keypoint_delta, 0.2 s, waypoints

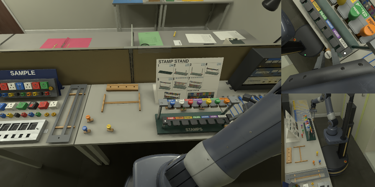R 454 560 286, -33 94 10, 30 1 96, 22. Head -3 50. Camera 717, 0 77 64, 100 0 0

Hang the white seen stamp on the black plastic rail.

R500525502508502523496501481 E499500
